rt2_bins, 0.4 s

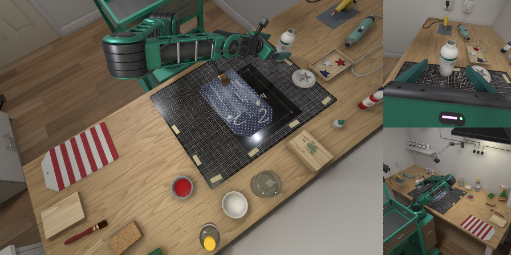R 619 310 106, 3 85 -52, 100 -4 0, 123. Camera 982 -319 775, -36 13 -92, 55 83 -9

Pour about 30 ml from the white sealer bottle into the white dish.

0 129 165 111 149 126 128 30
